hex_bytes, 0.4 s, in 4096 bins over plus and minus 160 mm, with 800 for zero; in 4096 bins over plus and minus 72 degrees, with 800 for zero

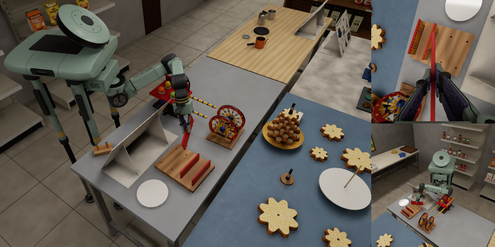R 6 944 918, 14 94 -31, -93 24 28, 7. Base. Camera 1140, 0 70 71, 100 0 0

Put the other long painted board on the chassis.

4547D04C995B74360CFFD800800800
